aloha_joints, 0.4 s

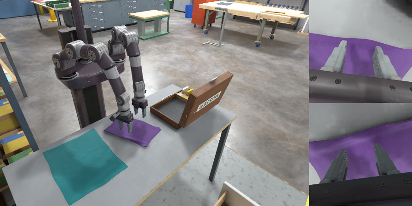R joints -17 57 15 85 -1 23 -90, 481 -64 64, 1 0 -100, -95 -30 -1, 54. L joints -15 43 34 87 -5 18 -53, 424 99 63, -3 3 -100, 95 30 -2, 53. Torso joints 795. Base. Camera 1266 -573 893, -60 57 -57, 68 73 1
[-0.259, 0.748, 0.590, 1.519, -0.083, 0.317, -0.932, 0.57, -0.293, 0.991, 0.259, 1.480, -0.017, 0.402, -1.569, 0.57, 0.795, 0.000, 0.000, 0.000]

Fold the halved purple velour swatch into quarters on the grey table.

[-0.263, 0.854, 0.608, 1.446, -0.114, 0.261, -0.910, 0.57, -0.299, 1.086, 0.275, 1.415, -0.008, 0.353, -1.565, 0.57, 0.796, 0.000, 0.000, 0.000]
